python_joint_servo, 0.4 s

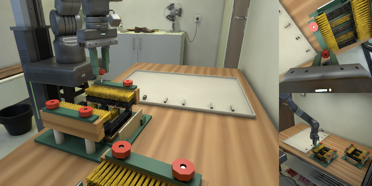R joints 33 35 97 0 48 -8, 396 -294 143, 0 0 -100, -41 -91 0, 27. Torso joints 434. Base. Camera 693 -799 301, -30 88 -38, 95 32 -1
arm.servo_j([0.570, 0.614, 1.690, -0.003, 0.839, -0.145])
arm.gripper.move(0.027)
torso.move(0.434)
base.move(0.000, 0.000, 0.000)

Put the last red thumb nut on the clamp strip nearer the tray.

arm.servo_j([0.569, 0.632, 1.706, -0.003, 0.805, -0.144])
arm.gripper.move(0.015)
